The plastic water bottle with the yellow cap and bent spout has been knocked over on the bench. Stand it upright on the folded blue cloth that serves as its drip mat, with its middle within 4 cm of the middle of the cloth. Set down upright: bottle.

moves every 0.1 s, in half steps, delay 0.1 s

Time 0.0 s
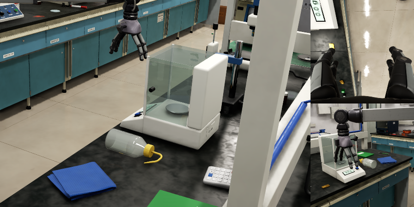C523 R483642721500600500411500545126t518426647i518574647m482574647r482426647e459580714

hold
R492500491500504500500t500505500i500495500m500495500r500505500
R478500474499510503500
R464500452498516504500t500504500i500496500m500496500r500504500
R453500435499522506500t500503500i500496500m500496500r500504500
R445500421499528506500t500503500
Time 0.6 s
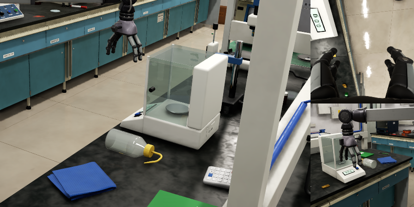C523 R477642714498600499415499553120t518432647i518568647m482568647r482432647e455580709

R442500412498532508500i500499500m500499500r500501500
R446498404497534509500t500507502i500488502m500488502r500512502
R452498402497534509500t500501500i500499500m500499500r500501500
R460498399497536509500t500505501i500492501m500492501r500508501
R467498399497536509500t500497498i500505498m500505498r500495498
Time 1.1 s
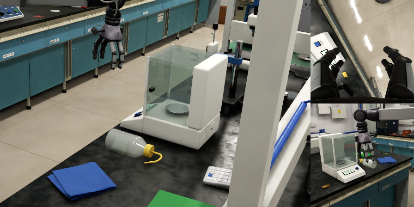C523 R463641689490600499436494577107t518437648i518561648m482561648r482439648e444580688

R475498397497538509500t500498499
R484498400497536509500t500497499
R493498399497536509500
R502496398497538509500i500501500m500501500r500499500
R512496401497538509500
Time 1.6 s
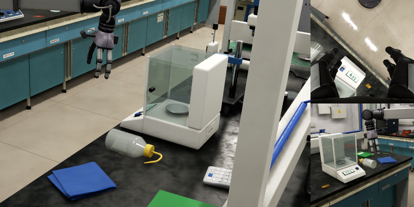C523 R457641661482598502467492594113t518435647i518564646m482564646r482436646e443580662

R520496400496538508500
R530496401496536508500
R539496403497536509500
R547496404497536509500
R554498407497536509500
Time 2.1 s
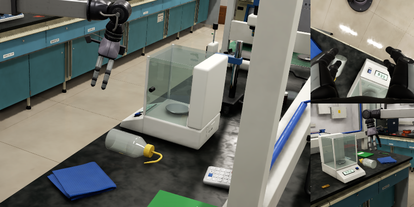C523 R465639634475597507503493600114t518435647i518565646m482565646r482435646e453580635

R563496406497536509500
R568496410497534509500
R567496420497532507500
R565498431497528507500
R557498441496522505500
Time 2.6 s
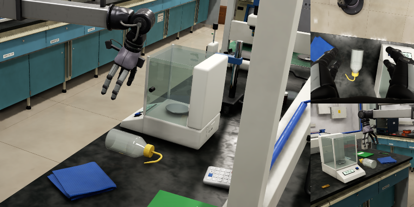C523 R482638610471595514535497594114t518435647i518565646m482565646r482435646e473580610

R546498458498516504500
R531498470499512503500
R520498480498508501500
R512500490500504500500
hold
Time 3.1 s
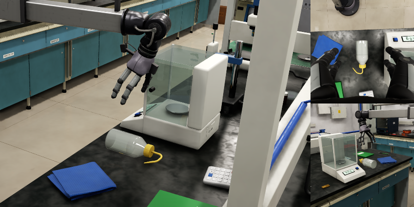C523 R491638601470594516547500589114t518435647i518565646m482565646r482435646e486580597

R500500500500500500500
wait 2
R501506502
R501516502e501516502
R500530500e500530500
R500544500e497538502
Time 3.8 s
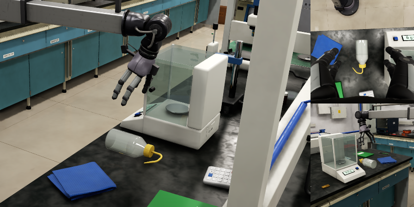C523 R492639601470594516547500588114t518435647i518565646m482565646r482435646e486581597

R500554500e495544503
R500556500e493544504
R500556500e497544502
R500554500e498544501
R500556500e498542501
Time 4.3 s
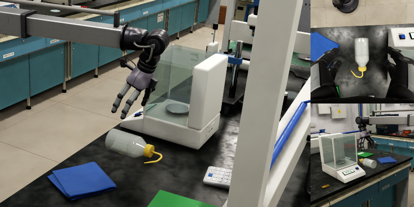C523 R492652601471594515547500588114t518435647i518565646m482565646r482435646e485593597

R500556500e498544501
R500554500e500544500
R500550500e502544499
R500538500e505540497
R500522500e505522497
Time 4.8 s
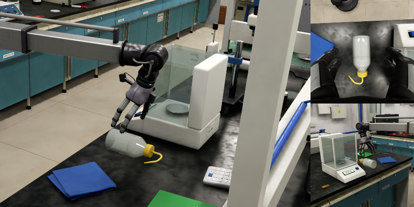C523 R492664601471594516547500588114t518435647i518565646m482565646r482435646e485606597

hold
hold
R500498500
hold
hold
R500506500
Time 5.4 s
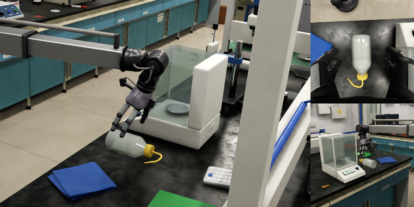C523 R492667601470594516547500588114t518435647i518565646m482565646r482435646e486609597

R500520500e500520500
R500538500e498534501
R500550500e497544502
R500556500e495546503
R500556500e495544503
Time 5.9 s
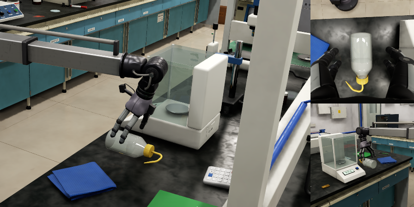C523 R492674601470594516547500588114t518435647i518565646m482565646r482435646e486616597

R500554500e498544501
R500542500e505544497
R500524500e505526497
hold
hold
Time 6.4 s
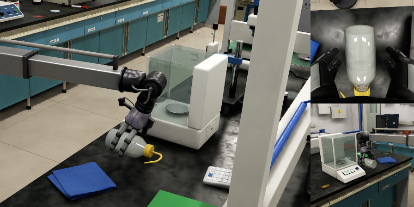C523 R492685601470594516547500588114t518435647i518565646m482565646r482435646e486627597

hold
hold
R497500499t500503500i500497500m500497500r500503500
R494500499500498500500t500509500i500492500m500492500r500508500
R494500499t500512500i500488500m500488500r500512500
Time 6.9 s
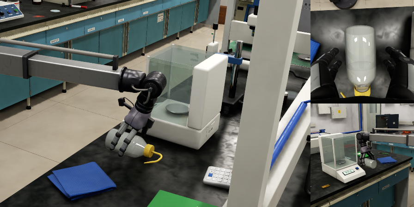C523 R491684601470594516547500588110t518437647i518563646m482563646r482437646e486626597

R494500499500498500500i500488500m500488500r500512500
Rt500506500i500488500m500488500r500512500
Rt500504500i500488500m500488500r500512500
Rt500505500i500488500m500488500r500512500
Rt500507500i500495500m500495500r500505500
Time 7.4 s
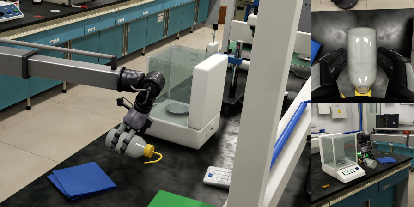C523 R490684600470594516545500589079t518450647i518545646m482545646r482455646e485626597

Rt500508500i500500501m500499500r500500501
Rt500509500i500501500m500501500r500500501
Rt500504500i500499500m500499500r500501500
Rt500501500i500491499m500490499r500508499
Rt500506499i500482498m500482498r500516498
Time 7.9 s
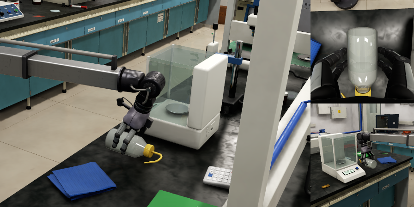C523 R490684600470594516545500589070t518457647i518543647m482542646r482458647e485626597

Rt500511499i500478497m500478497r500520497
Ri500481497m500480497
Rm500482497
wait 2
R500494500
R500482500e501482502
R500466500e501468502
R500452500e503458501
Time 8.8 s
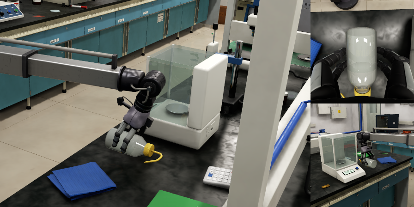C523 R491683600469594516545500589067t518457647i518540646m482540646r482458647e485625597

R500442500e508454497
R500440500e508456497
R500442500e506456498
R500448500e501456502
R500462500e493460504
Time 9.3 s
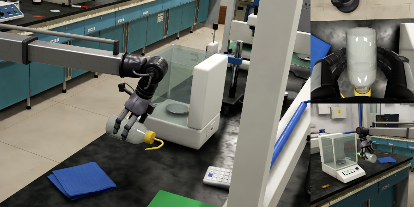C523 R491670600468593517545500589067t518457647i518540646m482540646r482458647e486613597

R500480500
hold
hold
hold
hold
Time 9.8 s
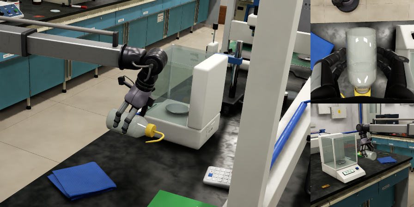C523 R491665600470594516545500589067t518457647i518540646m482540646r482458647e485607597

R494502492496500493500
R489508483491500487500
R479512475488500479500
R475514469485502474500
R473512463482502469500
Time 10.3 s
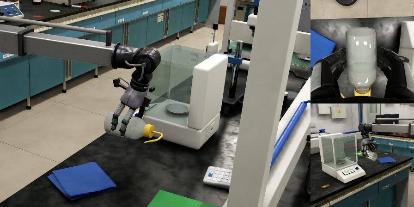C523 R489667597478597511545500589067t518457647i518540646m482540646r482458647e478607597

R471506459480502466500
R468502459480502466500
R469496460481502464500
R469490460481500464500
R470484462481500467500
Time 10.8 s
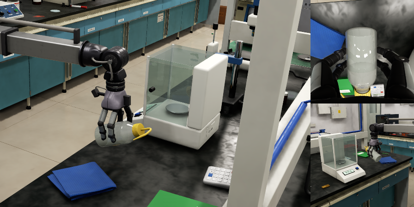C523 R482669586509599493548502588067t518457647i518540646m482540646r482458647e452607597

R471478459481502467500
R471472459480502466500
R469466460480502466500
R470462462482502466500
R472458461482502466500
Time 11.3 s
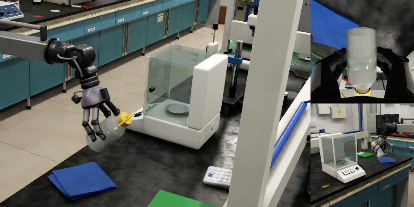C523 R475662575539589476549502587067t518457647i518540646m482540646r482458647e427607598

R471452459480502466500
R470446462480502466500
R472444461481502467500
R472440461481502467500
R472436461481502467500
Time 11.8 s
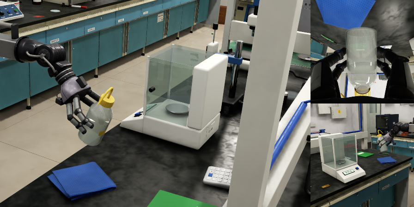C523 R467648563564566461551502586067t518457647i518540646m482540646r482458647e405607597

R473438463482500469500
R478442467484500472500
R483452475487502477500
R485462481491502482500
R491472487494500487500
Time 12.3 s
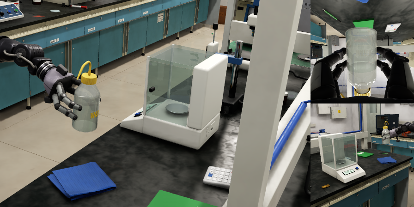C523 R461632554578541452552501585067t519457647i518540646m482540646r482458647e391607594

R494482492494500492500
R498490497
hold
hold
hold
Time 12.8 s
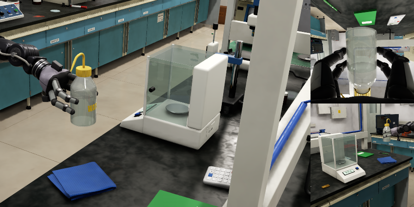C523 R460628551580533450553501585067t519457647i518540646m482540646r482458647e388607593

R498502501
R498510501e500512500
R500522500e500526500
R500536500e500536500
R500546500e500542500
R498554501e502544499
R498554501e502544499
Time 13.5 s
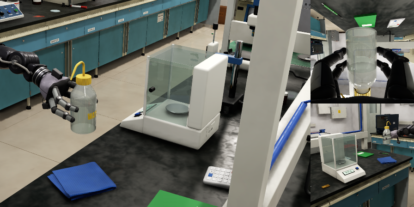C523 R460635551580534450553501585067t519457647i518540646m482540646r482458647e389615593

R499552498e502544499
R499548498e502544499
R500548500e500544500
R498548501e500544500
R498548501e500544500
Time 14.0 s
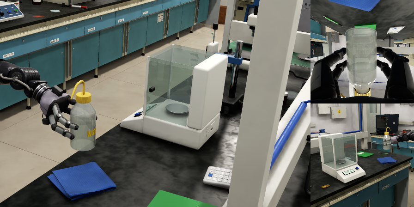C523 R460649551580535451553501585067t519457647i518540646m482540646r482458647e389627593

R500548500e500544500
R500550500e502544499
R500548500e500544500
R498548501e500544500
R498548501e500542500
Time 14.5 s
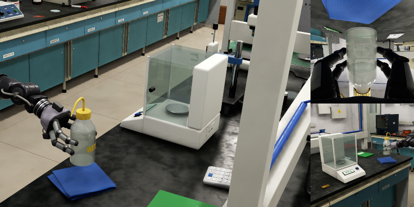C523 R460661551580535451553501585067t519457647i518540646m482540646r482458647e389640593

R500548500e500544500
R500540500e498544501
R500528500e497536502
R498516501e498520501
hold
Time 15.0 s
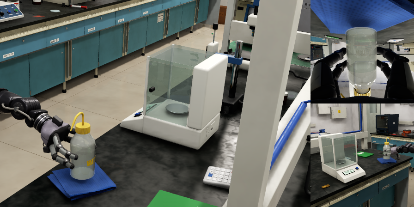C523 R460672551580534450553501585067t519457647i518540646m482540646r482458647e388651593

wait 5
R500502500
hold
R500504500e498508501
R498508501e498510501
R498508501e498512501
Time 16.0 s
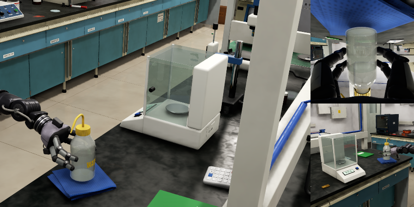C523 R460673551580534450553501585067t519457647i518540646m482540646r482458647e389652593

R500498500e500498500
hold
hold
hold
hold
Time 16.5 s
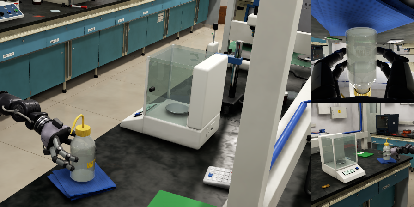C523 R460673551580534450553501585067t518457647i518540646m482540646r482458647e389653593

Rt500508499i500489499m500488499r500514499
R500500500500498500500t500502500i500497500m500497500r500503500
Rt500499500i500501500m500501500r500499500
Rt500499500i500501500m500501500r500499500
R497500502t500498500i500502500m500502500r500499500
R493500504t500498500i500502500m500502500r500498500
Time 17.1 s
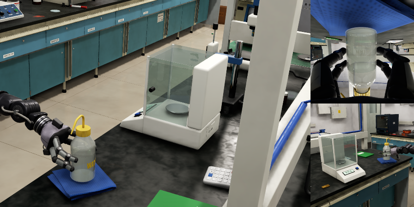C523 R460673551580534451552501586071t518455647i518542647m482542647r482455647e388653593

R485500510t500494500i500508500m500509500r500494500
R474500515t500489500i500513500m500514500r500488500
R458500523t500485500i500517500m500517500r500485500
R445500534t500486500i500516500m500515500r500486500
R435500540i500510500
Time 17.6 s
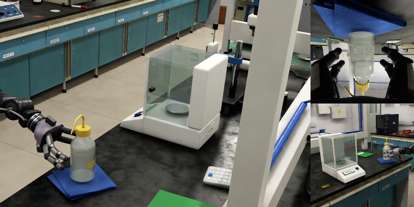C523 R453673556580534451552501586102t518440647i518558647m482558647r482441647e383653596

R431500541
R436500537
R445500534t500501500
R465500523t500501500
R478500514
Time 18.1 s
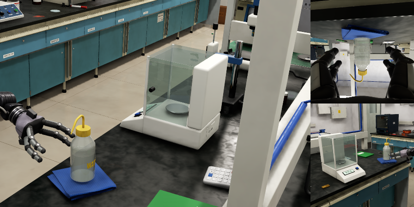C523 R436673566581533451552501586114t519435647i518565647m482564647r482435647e365653606

R492500506
hold
R500500500
hold
hold
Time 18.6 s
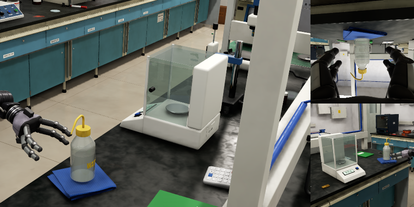C523 R435673567581533451552501586113t519435647i518565647m482564647r482435647e362653608

hold
hold
hold
hold
hold
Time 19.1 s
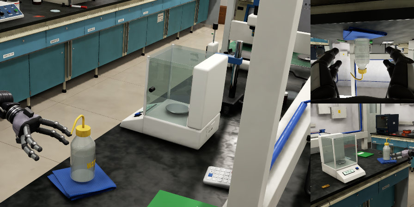C523 R435673567581533451552501586113t519435647i518565647m482564647r482435647e362653608

done
